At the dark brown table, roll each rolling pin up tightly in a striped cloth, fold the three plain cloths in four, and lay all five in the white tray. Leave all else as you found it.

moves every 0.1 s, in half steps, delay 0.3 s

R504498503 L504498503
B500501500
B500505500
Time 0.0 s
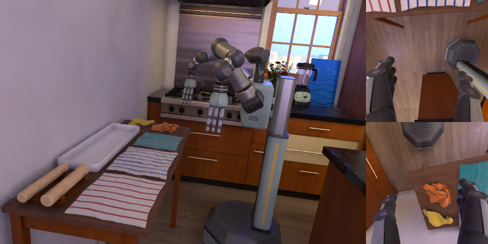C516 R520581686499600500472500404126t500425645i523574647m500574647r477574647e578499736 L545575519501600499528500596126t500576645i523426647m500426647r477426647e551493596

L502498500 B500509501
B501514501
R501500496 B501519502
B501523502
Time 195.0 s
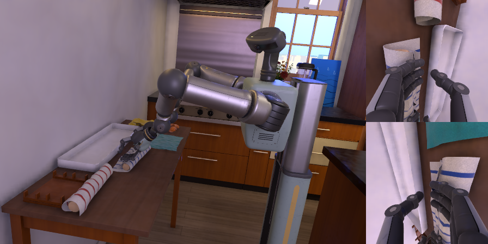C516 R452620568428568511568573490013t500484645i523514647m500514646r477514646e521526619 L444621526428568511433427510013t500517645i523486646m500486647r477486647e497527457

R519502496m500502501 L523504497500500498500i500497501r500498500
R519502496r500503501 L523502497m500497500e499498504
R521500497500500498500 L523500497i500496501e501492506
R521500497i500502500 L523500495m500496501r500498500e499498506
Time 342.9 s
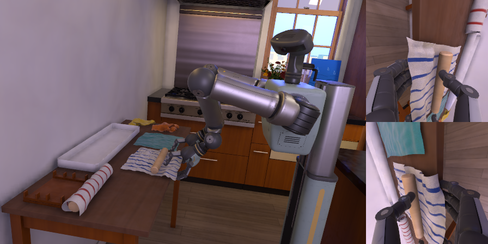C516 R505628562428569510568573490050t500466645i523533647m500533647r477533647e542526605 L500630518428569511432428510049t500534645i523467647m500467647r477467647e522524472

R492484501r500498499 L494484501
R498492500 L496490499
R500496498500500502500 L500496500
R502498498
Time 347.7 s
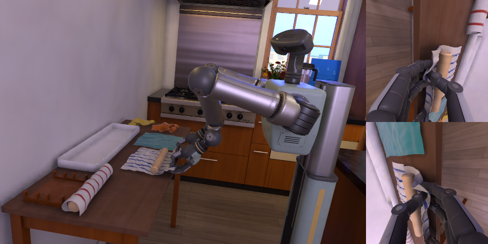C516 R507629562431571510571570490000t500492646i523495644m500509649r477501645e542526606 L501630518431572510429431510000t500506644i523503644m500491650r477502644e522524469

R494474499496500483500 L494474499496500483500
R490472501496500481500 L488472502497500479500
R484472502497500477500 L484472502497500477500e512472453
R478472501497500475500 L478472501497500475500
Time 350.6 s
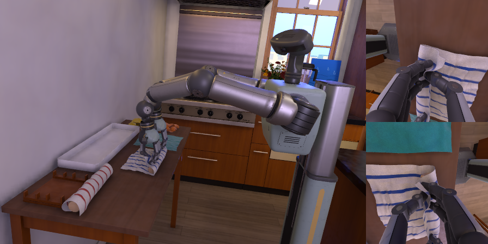C516 R482622565518598498597482486000t500493645i523500646m500511648r477505646e538529589 L477623521519598497403519514000t500506644i523498646m500490649r477497646e523527481

R498496500501500510500m500510499r500512499 L498496500503500510500i500484498m500488498r500488498
R498496502501500510500 L498496500501500510500i500492499
R498496502501500510500 L496498501501500510500i500497499r500496499
R496498501501500510500t500498500 L496498503503500510500
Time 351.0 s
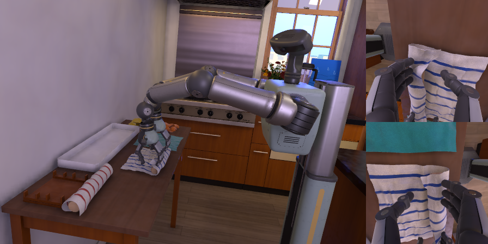C516 R480623566514599498598486486068t500457646i523543647m500543647r477541647e539528593 L475624521514599498402514514067t500543645i523459648m500458647r477459648e522526477

R494498501501500508500 L494496501503500510500
R492498501503502510500 L492496499501500510500
R492496501502500512500 L492496501500500512500
R492496501502500514500 L492496501502500514500
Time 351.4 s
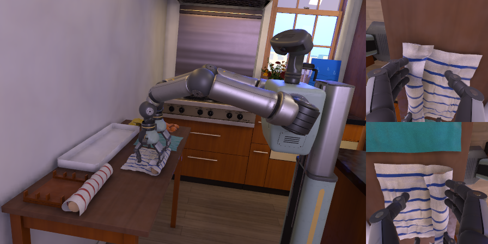C516 R479622566506600499599493486075t500453645i523546647m500546647r477546647e540526597 L474624522507600499401507514076t500547645i523454647m500454646r477454647e522525473

R490498503502500514500 L490498501502500514500
R488500502502500514500 L488502500502500514500
R486504502502500514500 L486504502502500514500i500501500
R486508502502500512500 L484508502502500512500
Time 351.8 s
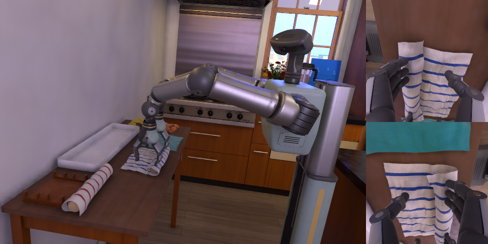C516 R476622566497600501599503486076t500452645i523546647m500546647r477546647e541525600 L471623522498600500401498514076t500547645i523453646m500453646r477454646e522524470

R486510502501500510500 L484512502502500512500i500501501m500501501
R486514502501500510500 L486516502502500512500
R488516502503500510500m500501500 L488520502501500510500r500500501
R490516503503500508500m500502500 L490520503501500508500
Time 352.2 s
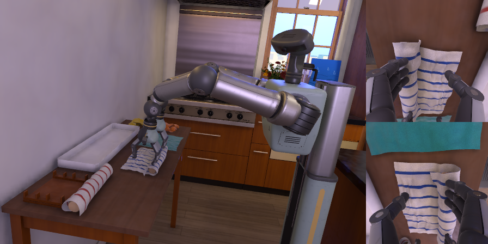C516 R473621567488599502598512486075t500452645i523545646m500545647r477545647e541525602 L467622522489599502402489514076t500547645i523454646m500454646r477454646e522523468

R488508502501500506500m500502500r500502500 L490516501501500508500m500497500r500497501
R490500503501500506500r500502500 L490508499501500508500i500497500m500497500
R490496501501500506500r500501500 L492502501501500506500i500497500m500497500r500497500
R492494501 L492496501
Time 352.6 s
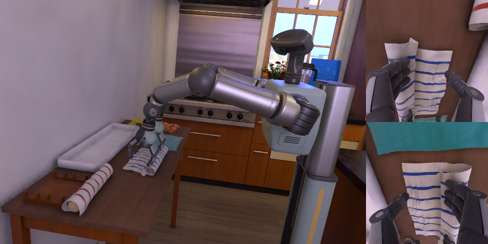C516 R469623567482598503597518486076t500452645i523545646m500545647r477545647e541526603 L463624523483599503402483514074t500548645i523456647m500456647r477456647e521525468

R492492501 L492492501i500499500m500499500
R494488501e498494486 L494486501500500502500r500500499
R496484499 L496484499i500501500m500501500r500501500
R500486500 L500488500
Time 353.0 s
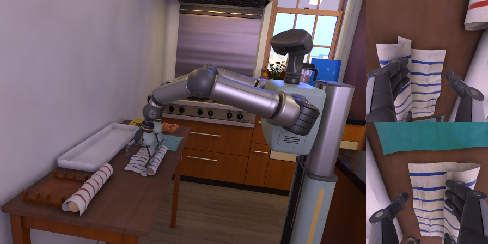C516 R466623568480598503597521486076t500452645i523546646m500546647r477546647e541526602 L461625523480598503403480514076t500548645i523453647m500453647r477453647e521525469

R502494500
hold
hold
R502490500 L502490498500500498500
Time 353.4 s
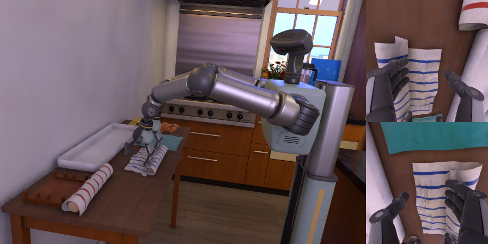C516 R465621568480598503597521486076t500452645i523546646m500546647r477546647e541525601 L460622524480598503403479514076t500548645i523454647m500454647r477454647e522524469

R506480499498500498500 L504480499501500496500
R514476498499500496500 L512478498499500496500
R523482497499500494500 L525482497499500496500
R533490496499500492500 L533488496499500494500e504486499
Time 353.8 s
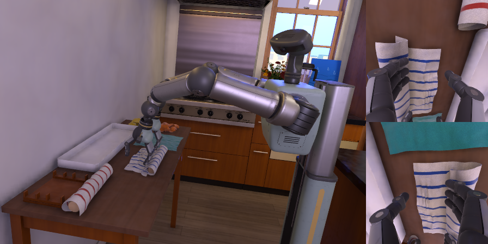C516 R465619568480598503597520486076t500452645i523546646m500546647r477546647e541524601 L460621524481598503403481514076t500548645i523454647m500454647r477454647e522523469

R539496495499500492500 L537494493499500492500
R543500494499500492500 L543500494499500492500
R543504494499500492500 L543504494499500490500
R539508495499500490500 L539508493499500490500
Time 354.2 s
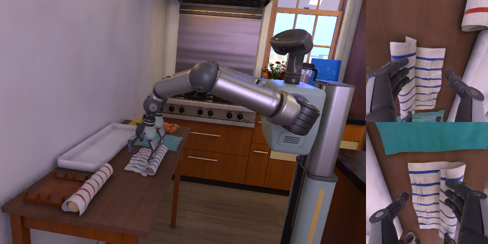C516 R471617567486599502598515486076t500452645i523546646m500546647r477546647e543521603 L466618523485599502402485514076t500548645i523454647m500454647r477454647e523520467

R533512496499500490500 L533512494499500492500
R525516497499500492500 L525516497499500492500
R516514498499500496500 L516516498499500494500
R510508499
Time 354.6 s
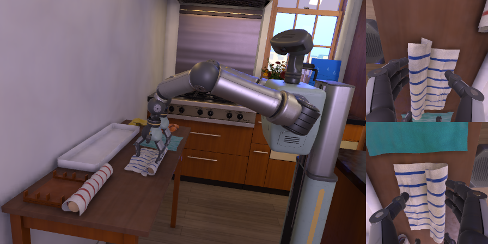C516 R480618566492600501599508486076t500452645i523546646m500546647r477546647e543522605 L474620521492600501401492514076t500548645i523454647m500454647r477454647e523520465

L504502499
hold
hold
R504510499501500496500 L504508499499500496500
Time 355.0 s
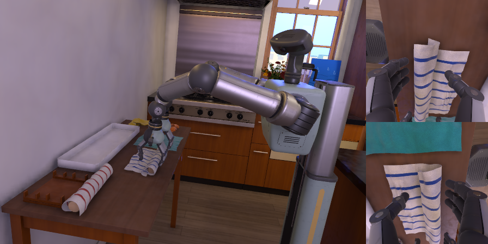C516 R482621565494600501599506486076t500452645i523546646m500546647r477546647e543523606 L476622521495600501401495514076t500548645i523454647m500454647r477454647e522521465

R506520499499500492500 L508520499499500492500
R506526499498500488500 L508526499499500490500
R504522499498500488500 L506524499498500488500
R504512499 L504512499
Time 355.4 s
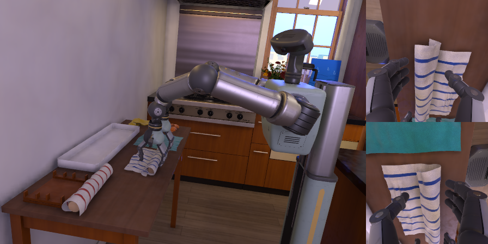C516 R482623565497600501599503486076t500452645i523546646m500546647r477546647e542524604 L477625521498600500401498514076t500548645i523454647m500454647r477454647e522523466

R504502501500500498500 L504502501
hold
hold
R502506500501500496500t500502500i500498500m500498500r500498500 L502506498501500496500t500499500m500501500r500501500
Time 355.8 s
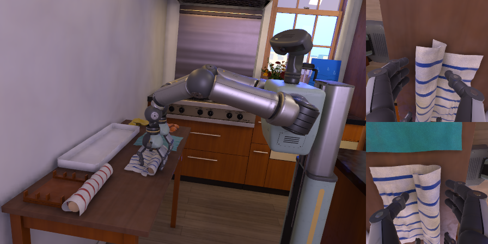C516 R483626565503600500599497486076t500452645i523546646m500546647r477546647e541527602 L478628521503600499401504514076t500548645i523454647m500454647r477454647e521526469

R502514498499500494500t500505500i500495500m500495500r500495500 L502514498499500492500t500496500i500504500m500505500r500505500
R502514498499500494500t500509500i500491500m500492500r500492500 L502514498499500492500t500492500i500508500m500508500r500508500
R504508501499500494500t500511500i500489500m500489500r500489500 L502506500t500489500i500511500m500511500r500511500
Rt500512500i500488500m500488500r500488500 L504502501499500496500t500489500i500511500m500511500r500512500
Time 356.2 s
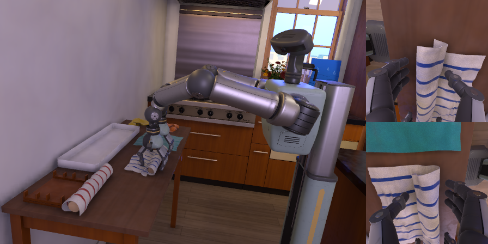C516 R483628565506600499599494486074t500453645i523544646m500545647r477545647e540528600 L478630521506600499401507514074t500547645i523455647m500455647r477455647e521527470

R504498501499500496500t500512500i500488500m500488500r500488500 L504500501499500496500t500489500i500512500m500512500r500512500
R504500501t500512500i500488500m500488500r500488500 L504500501t500488500i500512500m500512500r500512500
Rt500502500i500499500m500499500r500499500 Lt500489500i500506500m500506500r500506500
Rt500505499i500497499m500497499r500497499 L504500497500500498500t500495500i500506500m500505500r500506500
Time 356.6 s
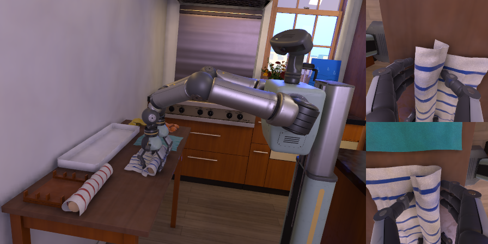C516 R483629565510599498598490486049t500465645i523532647m500532647r477532647e539530598 L478631521510599498402510514050t500536645i523467647m500467647r477468647e521529473

R504498499500500498500t500509498i500496499m500495499r500495499 L504500497501500496500i500502500m500501500r500501500
Rt500510498i500494499 Lt500496499i500504499m500504499r500503499
R504500501500500498500 Lt500492498i500505499m500505499r500505499
R502500500500500498500m500495499r500495499 L504500501498500498500t500490497i500506498m500506498r500506498
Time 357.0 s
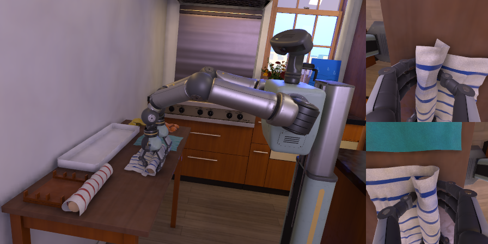C516 R483629565511599498598489486037t500472644i523526646m500526646r477527646e539530597 L478631521512599499402512514035t500528645i523474647m500475647r477475647e521529473

R502500500501500496500i500496499 L504500501499500496500
Rt500508498 Lr500505499
hold
R504500501500500498500 L504500499500500498500
